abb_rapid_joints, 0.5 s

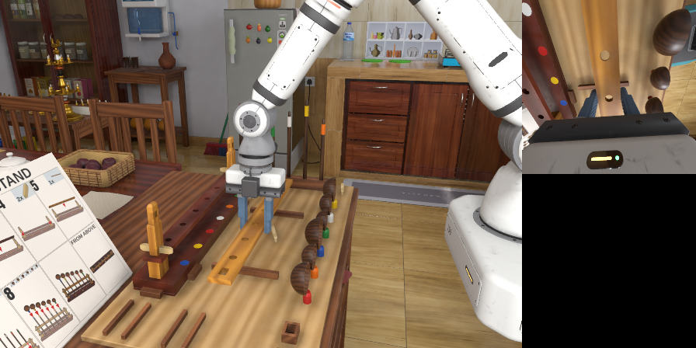R joints 2 35 112 5 33 90, 555 -5 116, 1 4 -100, -100 9 0, 40. Torso joints 553. Base. Camera 393 785 542, 17 -92 -36, -98 -18 -1
MoveAbsJ [1.7,35.1,111.9,4.6,32.8,89.7], vmax, fine, tool0;
g_MoveTo 39.7;
Set_torso [553.2];
Set_base [0.0,0.0,0.0];

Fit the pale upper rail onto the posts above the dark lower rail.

MoveAbsJ [8.2,34.1,95.6,0.5,50.3,86.8], vmax, fine, tool0;
g_MoveTo 0.0;
Set_base [0.2,0.0,0.0];
